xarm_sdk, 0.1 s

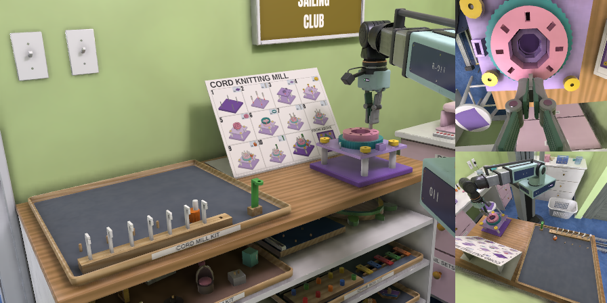R 103 -582 148, 0 0 -100, 49 -87 0, 4. Base. Camera 471 619 421, 3 -96 -28, -100 -2 -5
arm.set_servo_cartesian([103.0, -582.1, 147.8, 179.9, 0.0, 29.6])
arm.set_gripper_position(35)
base.move(0.0, 0.0, 0.0)

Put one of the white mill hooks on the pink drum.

arm.set_servo_cartesian([103.0, -581.9, 147.1, 179.9, 0.0, 29.9])
arm.set_gripper_position(3)
